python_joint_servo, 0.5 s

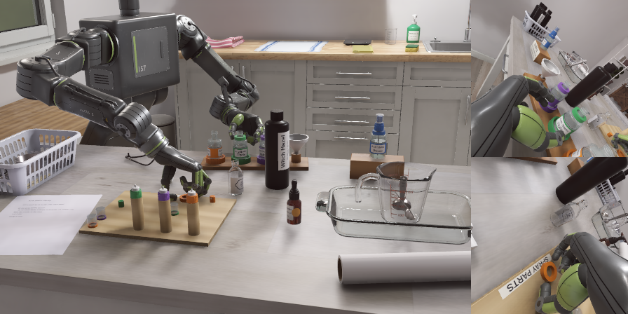R joints 82 64 -97 74 113 -42 -56, 566 -410 6, 15 -13 -98, 66 75 0, 25, tips 17 19 106, 16 75 108, 6 44 74, -10 41 66, -21 39 59. L joints 38 24 -70 109 -23 -49 150, 504 -74 64, 40 -88 -25, -91 -42 0, 50, tips 15 -15 125, 23 -79 126, 6 -79 125, -10 -41 66, -21 -39 60. Torso joints 422. Base. Camera 1337 -1301 512, -55 77 -32, 82 57 -3
right.servo_j([1.427, 1.123, -1.689, 1.283, 1.976, -0.726, -0.972])
right.gripper.move(0.025)
right.move_thumb(0.017, 0.019, 0.106)
right.move_index(0.016, 0.075, 0.108)
right.move_middle(0.006, 0.044, 0.074)
right.move_ring(-0.010, 0.041, 0.066)
right.move_little(-0.021, 0.039, 0.059)
left.servo_j([0.663, 0.427, -1.227, 1.910, -0.402, -0.858, 2.614])
left.gripper.move(0.050)
left.move_thumb(0.015, -0.015, 0.125)
left.move_index(0.023, -0.079, 0.126)
left.move_middle(0.006, -0.079, 0.125)
left.move_ring(-0.010, -0.041, 0.066)
left.move_little(-0.021, -0.039, 0.060)
torso.move(0.422)
base.move(0.000, 0.000, 0.000)

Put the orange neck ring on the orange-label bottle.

right.servo_j([1.421, 1.119, -1.687, 1.277, 1.979, -0.722, -0.978])
right.gripper.move(0.026)
right.move_thumb(0.016, 0.019, 0.106)
right.move_index(0.016, 0.075, 0.107)
left.move_little(-0.021, -0.039, 0.059)
